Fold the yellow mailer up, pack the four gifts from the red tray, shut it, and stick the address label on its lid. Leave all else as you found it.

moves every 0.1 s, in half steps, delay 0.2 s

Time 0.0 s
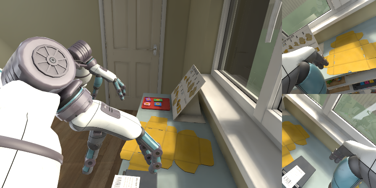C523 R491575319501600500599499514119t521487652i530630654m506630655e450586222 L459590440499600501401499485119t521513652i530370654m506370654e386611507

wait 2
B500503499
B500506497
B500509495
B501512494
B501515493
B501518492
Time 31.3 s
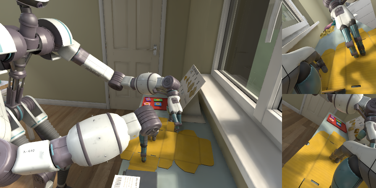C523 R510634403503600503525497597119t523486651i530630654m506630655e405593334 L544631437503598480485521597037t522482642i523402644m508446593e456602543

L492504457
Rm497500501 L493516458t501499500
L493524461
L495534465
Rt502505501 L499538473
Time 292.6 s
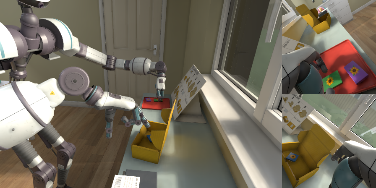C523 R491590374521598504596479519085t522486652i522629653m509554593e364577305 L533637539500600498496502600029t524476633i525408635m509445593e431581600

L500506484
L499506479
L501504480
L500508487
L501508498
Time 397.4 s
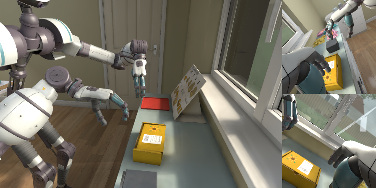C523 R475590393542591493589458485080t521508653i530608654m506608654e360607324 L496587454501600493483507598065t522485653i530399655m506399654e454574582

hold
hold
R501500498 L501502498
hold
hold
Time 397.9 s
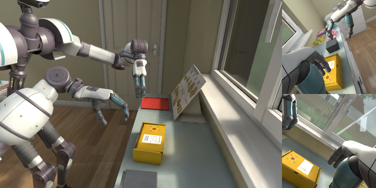C523 R475590392542591493589458485080t521508653i530608654m506608654e360607325 L496587454501600493483507598065t522485653i530399655m506399654e455574582

hold
Ri500501500
Rt500492500i500510498m500505499
Rt499476497i500523493m500520495
Rt499461488i500541482m500534489
Rt503457478i500540480m500541482
Rt501471481i500526485
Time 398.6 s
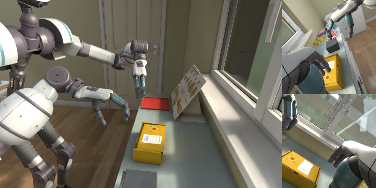C523 R475590392542591493589458485097t521499653i530618652m506615653e360607324 L496588454501600493483507598065t522485653i530399655m506399654e455574581

Rt499485487i500513491m500514491
Rt500491491m500509493
Rt500498497i500502498
Rt500499498
Rt500500499i500499500m501500500
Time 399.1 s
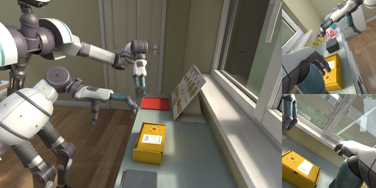C523 R475590392542591493589458485119t521457632i530659631m505656635e360607324 L496588454501600493483507598065t522485653i530399655m506399654e455574581

R526510506502500507500t500504502i500496504m500496504
R570522516503500518500t500507508i500493508m500492508
R603536523504500527500t500510510i500490510m500490510e620508547
R611544526505500532500t500511509i500489510m500489510e623502549
R603550526506500531500t500511507i500493505m500489508e610498552
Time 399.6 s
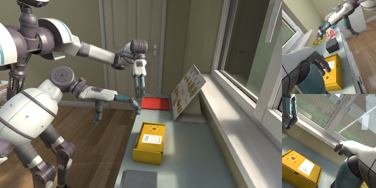C523 R480592393537593494591463484119t521460633i530656634m506657635e367608327 L495587454501600493483507598065t522485653i530399655m506399654e455574581

R596552525504500529500i500493505m500494504
R590560523506500528500t500502503i500497502m500499500
R587568523506500528500t500497498i500493503m500499500
R566574518505500522500t500492494i500498501m500498501
R532570508t500497497i500499501m500498502
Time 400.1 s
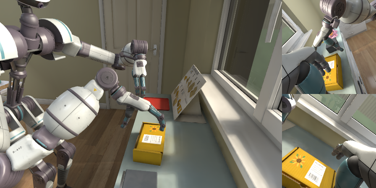C523 R505605400510599498598490483119t521474645i530644645m506644646e395608341 L496588454501600493483507598065t522485653i530399655m506399654e455574581

R504562501t500503501
R494552498t500504503
R497534497t500505502i500499500
R498518499t500508503i500494502m500496501
Rt501500500i500501500m501500500
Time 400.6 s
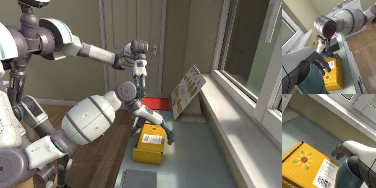C523 R513621402500600500599500483119t521472643i530642646m506642647e398611348 L496588454501600493483507598065t522485653i530399655m506399654e455574581

Rt501499500m500501500
R500500500t500500501i500500501m500498502
Rt500505504i500494504m500493505
Rt500509506i500490506m500490506
Rt500511506i500489506m500489505
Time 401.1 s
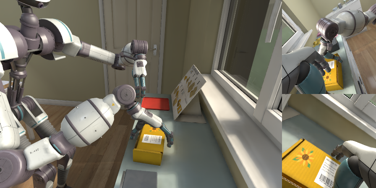C523 R513624402500600500599500483119t522475645i530642647m506642648e397612348 L496588454501600493483507598065t522485653i530399655m506399654e455574581

Rt500512504i500489504m500489502
Rt500507503i500498501m500495501
Rt500501500m500496500
Rt500507502i500496502
Rt500518504i500486504m500493501
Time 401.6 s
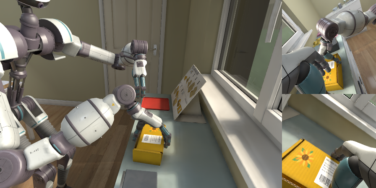C523 R513624402500600500599500483119t522485651i530631653m506627654e397612348 L496588454501600493483507598065t522485653i530399655m506399654e455574581

Rt500530505i500479505m500490501
Rt500530505m500490501
Rt501528505i499482504m500486500 L500500500
Rt500523504i499485503m500488500
Rt501521504i500487503m500489500
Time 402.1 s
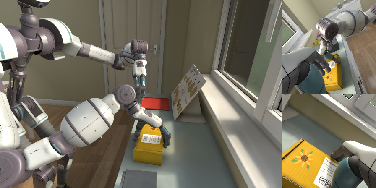C523 R513624402500600500599500483114t521490653i530626654m506624655e397612348 L496588454501600493483507598065t522485653i530399655m506399654e455574581

Rt501521504m500490500
Rt500514503i500492502m500493500
Rt500504501i500498501m500498500
Rt499500500i499500500m500501500
Rt500499500i499500500
Ri500499500m500501500
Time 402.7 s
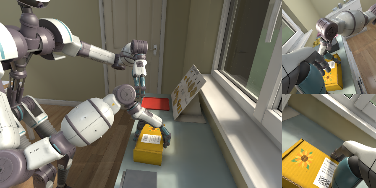C523 R513623402500600500599500483117t521488652i530628654m506624654e397612348 L496588454501600493483507598065t522485653i530399655m506399654e455574581

Rt500501500m500501500
Rt500499500i500503499m500504500
Rt500495497i500508496m500508498
Rt500492495i500512493m500511496
Rt500491494i501514490m500510495
Rt500495497i501509494
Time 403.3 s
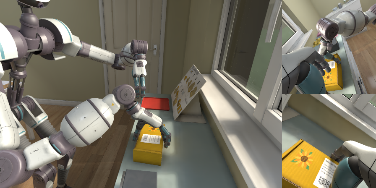C523 R513624402501600500599499483119t521484651i529630653m506629654e397612348 L496588454501600493483507598065t522485653i530399655m506399654e455574581

Ri500502498m500503498
Ri500498502
Ri500497502
hold
hold
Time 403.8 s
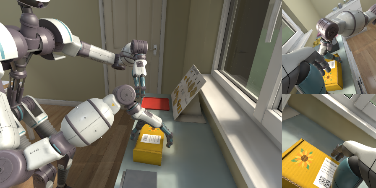C523 R513624402500600500599500483119t521477646i530640647m506639649e397612348 L496588454501600493483507598065t522485653i530399655m506399654e455574581

R500468500t500497498i500502498m500503498e514484493
R497434497t500498499i500502499
R486408489498500496500t499495497i500506496m500506496
R470410480498500490500t498493496i500508494m500508494
R457414467497500487500t499494496
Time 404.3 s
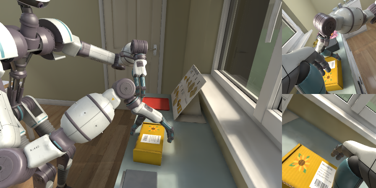C523 R513615402501600500599499483119t521475645i530641646m506642647e399609347 L496587454501600493483507598065t522485653i530399655m506399654e455574581

R445428457499500489500t499495497
R434442448498500490500t501497498
R430450440498500490500e434482438
R430460434498500490500e421480432
R435470434499500492500
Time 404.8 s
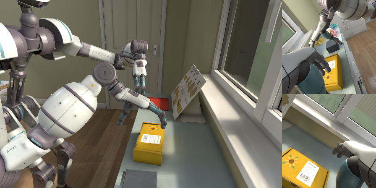C523 R500596392512599498598488483119t521467641i530648641m506649642e393605337 L496588454501600493483507598065t522485653i530399655m506399654e455574582

R457484454499500494500
hold
hold
hold
hold
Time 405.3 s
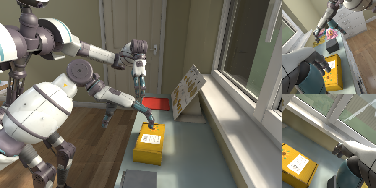C523 R489591381518598497597482483119t521466640i530648641m506649642e377602325 L495587454501600493483507598065t522485653i530399655m506399654e455574582

hold
hold
R498500499
R500500497
hold
hold
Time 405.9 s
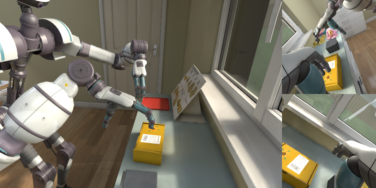C523 R490591381517598497597483483119t521466640i530648641m506649642e378602325 L496588454501600493483507598065t522485653i530399655m506399654e455574581

hold
hold
hold
hold
hold
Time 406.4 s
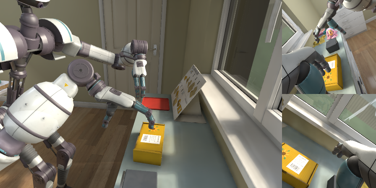C523 R490591381517598497597483483119t521466640i530648641m506649642e378602325 L496588454501600493483507598065t522485653i530399655m506399654e455574581

hold
hold
hold
hold
hold
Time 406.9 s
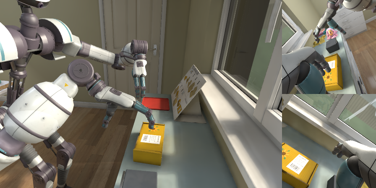C523 R490591381517598497597483483119t521466640i530648641m506649642e378602325 L496588454501600493483507598065t522485653i530399655m506399654e455574581

done
